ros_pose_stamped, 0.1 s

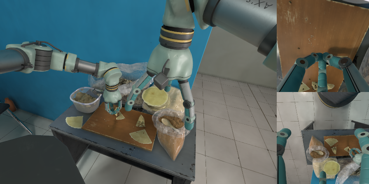R 449 52 383, 0 0 -100, 0 100 0, 142, tips 0 -82 147, 71 41 147, -71 41 147. L 514 398 58, 0 0 -100, 30 96 0, 0, tips 0 7 148, 5 -4 148, -8 -6 148. Camera 212 -116 616, 55 60 -58, 77 -64 7
right_pose: {position: {x: 0.4495, y: 0.0519, z: 0.3826}, orientation: {x: 0.000, y: -1.000, z: 0.001, w: 0.001}}
right_gripper: {position: 0.1421}
right_thumb: {thumb_x: 0.0000, thumb_y: -0.0818, thumb_z: 0.1467}
right_index: {index_x: 0.0707, index_y: 0.0408, index_z: 0.1467}
right_middle: {middle_x: -0.0707, middle_y: 0.0408, middle_z: 0.1467}
left_pose: {position: {x: 0.5142, y: 0.3984, z: 0.0576}, orientation: {x: 0.149, y: 0.989, z: -0.001, w: 0.000}}
left_gripper: {position: 0.0000}
left_thumb: {thumb_x: 0.0000, thumb_y: 0.0068, thumb_z: 0.1479}
left_index: {index_x: 0.0048, index_y: -0.0038, index_z: 0.1478}
left_middle: {middle_x: -0.0075, middle_y: -0.0056, middle_z: 0.1479}

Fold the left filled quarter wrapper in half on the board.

right_pose: {position: {x: 0.4491, y: 0.0521, z: 0.3827}, orientation: {x: 0.000, y: -1.000, z: 0.000, w: 0.001}}
left_pose: {position: {x: 0.5240, y: 0.3868, z: 0.0523}, orientation: {x: 0.114, y: 0.993, z: 0.002, w: 0.006}}
left_thumb: {thumb_x: 0.0000, thumb_y: -0.0046, thumb_z: 0.1420}
left_index: {index_x: -0.0076, index_y: 0.0044, index_z: 0.1395}
left_middle: {middle_x: 0.0056, middle_y: 0.0029, middle_z: 0.1400}
